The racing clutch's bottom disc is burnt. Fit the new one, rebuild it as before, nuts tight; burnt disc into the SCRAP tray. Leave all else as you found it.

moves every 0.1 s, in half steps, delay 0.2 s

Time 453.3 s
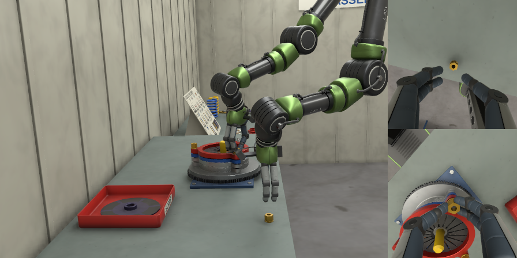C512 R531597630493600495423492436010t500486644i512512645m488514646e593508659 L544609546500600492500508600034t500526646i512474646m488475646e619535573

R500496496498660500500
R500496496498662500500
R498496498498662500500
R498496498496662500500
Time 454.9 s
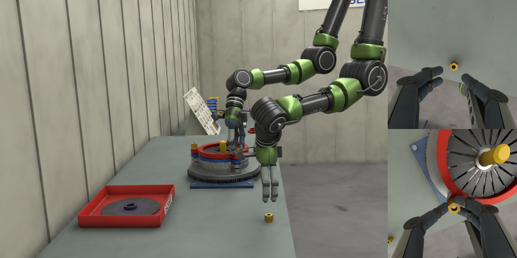C512 R530597629502600507545493589009t500487644i512512645m488515646e615528675 L543609545500600492500508600034t500526646i512474646m488475646e619535573

hold
hold
hold
hold
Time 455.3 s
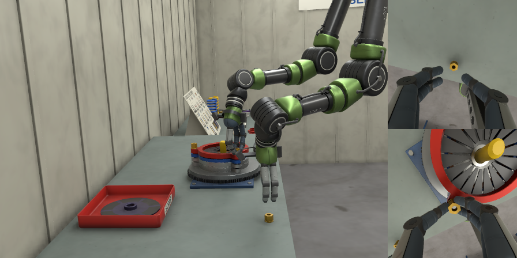C512 R529597629503600506552493585009t500487644i512511645m488515646e616528675 L543609545500600492500508600034t500526646i512474646m488475646e619535573

Rt500517492i500487495m500486495 L504520502500502500500
Rt500499500i500499500m500499500 L504542502
Rt500499500i500501500m500501500 L506560500500504500500
R506494502t500498500i500503500m500502500 L504562500502504502500
R506476502t500497499i500504499m500503499 L504552500502506502500
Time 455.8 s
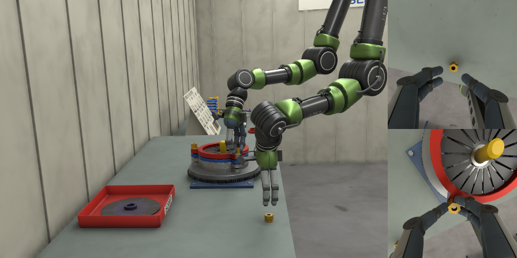C512 R529597629503600506552493585012t500485644i512512646m488517647e616528675 L544613546500600492501508600034t500526646i512474646m488475646e618535572

R508454505t500492500i500511500m500508500 L504540502
R518440527t500490501i500512500m500508500 L504530502
R528442554t500493501m500505500 L504524502
R539462587i500504500
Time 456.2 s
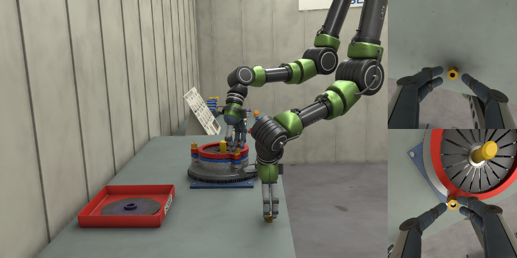C512 R530593629503600506553493585024t500479644i512519646m488522646e616529675 L544621545499600493503507600034t500526646i512474646m488475646e615534571

R547478611
R552492624i500499500
R556496628 L502500502
R556498628
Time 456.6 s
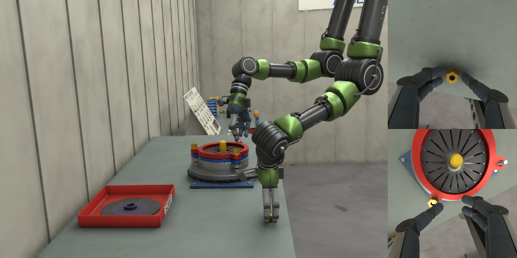C512 R536587642503600506553493585034t500474645i512526646m488525646e624532681 L544624545499600493504507600034t500526646i512474646m488475646e614534570

R556498630
R556500630
R558500630
R558500630
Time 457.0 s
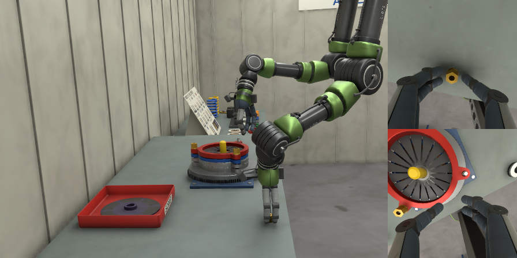C512 R544587663503600506553493585034t500474645i512525646m488525646e636536688 L544624545499600493504507600034t500526646i512474646m488475646e614534570

R556498628
R556498628
R556498628 Lt500500499
R556500630
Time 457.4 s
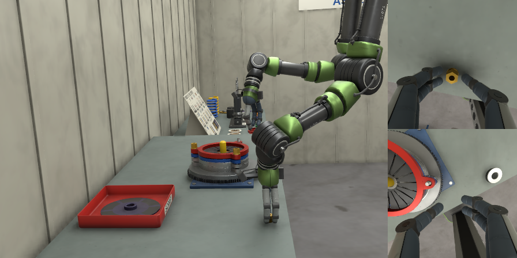C512 R553587684503600506553493585034t500474645i512525646m488525646e646537691 L544624545499600493504507600034t500526646i512474646m488475646e614534570

R556502628
R556508628
R554518622
R549548607
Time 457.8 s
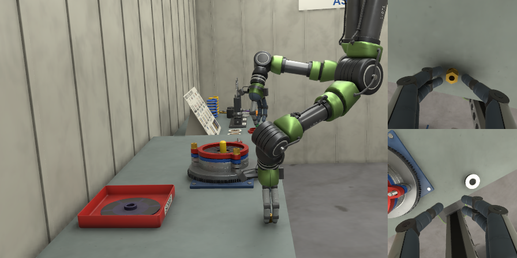C512 R561587704503600506553494585034t500474645i512525646m488525646e651537691 L544624545499600493504507600034t500526645i512474646m488475646e614534570

R539578585 Lt500500501
R526606556
R514620531
R507614513
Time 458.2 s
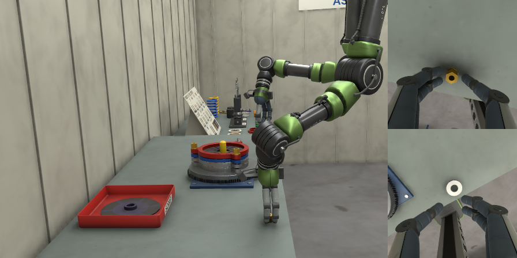C512 R568595721503600506553493585034t500474645i512525646m488525646e652537691 L544624545499600493504507600034t500526645i512474646m488475646e614534570

R504596504
R502562502
hold
hold
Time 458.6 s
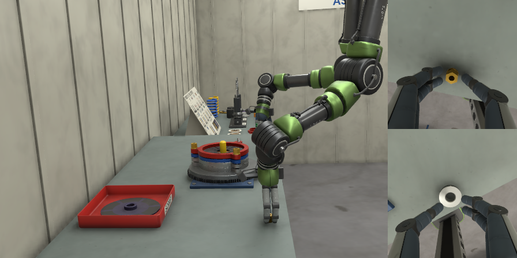C512 R569613724504600506553493585034t500474645i512525646m488525646e650537693 L544624545499600493504507600034t500526646i512474646m488475646e614534570

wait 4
R502500498
hold
hold
hold
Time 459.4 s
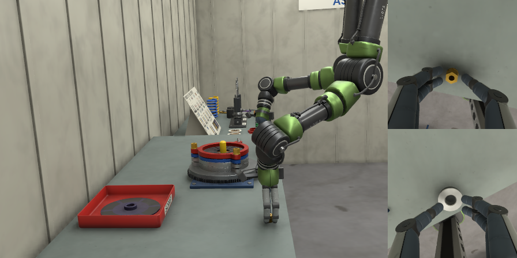C512 R569615724503600507553493585034t500474645i512525646m488525646e649537693 L544624545499600493504507600034t500526646i512474646m488475646e614534570

hold
Rt500490500i500509500m500509500 Lt500491500i500508500m500508500
Rt500482500i500518500m500518500 Lt500489500i500512500m500511500
Rt500482500i500518500m500517500 Lt500498499i500502500m500501500
Ri500512500m500512500 Lt500490496i500508498m500508498
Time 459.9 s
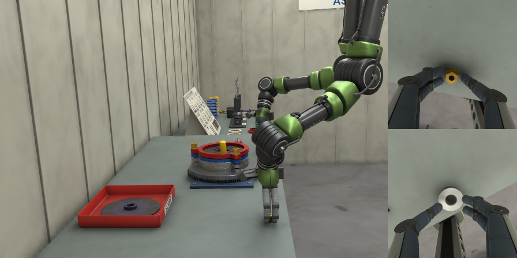C512 R569615723503600506553493585042t500470645i512529646m488529646e649537693 L544624545499600493504507600027t500522646i512478647m488478647e614534570

Rt500495500 Lt500480491i500515494m500515494
Lt500471486i500522491m500523491
Lt500477489m500517493
Lt500481491i500520492m500514494
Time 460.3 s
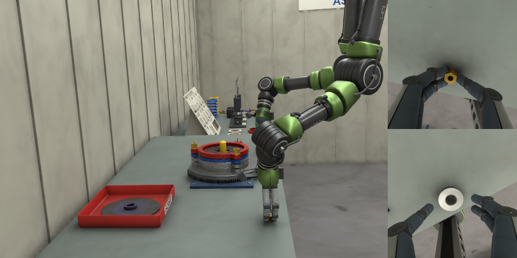C512 R569615723503600506553493585071t500455645i512543646m488543646e649537693 L544624545499600493504507600012t500513643i512483646m488486645e614534570

R502500500496480502500 L502484500t500483492m500514495
R502500502488444505500 L502458500500496500500t500484493i500519493m500513495
R502498502486430505500 L502424500500492500500i500518493
R502498502488446505500 L502392502498488500500t500485493m500512495
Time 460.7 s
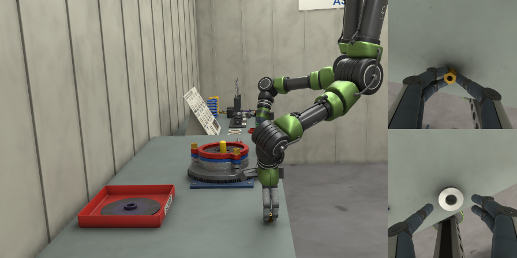C512 R569616723503600506548494587072t500455645i512544646m488544646e649537693 L544623545499600493504507600011t500512643i512483646m488486645e614534570

L500370504498484500500t500484492m500513495
R502498500 L503358510498482500500t500482491i500520492m500514494
L502364528498482500500t500480490i500521491m500516494
R502498500 L501380558498482498500t500479489i500522490m500517493
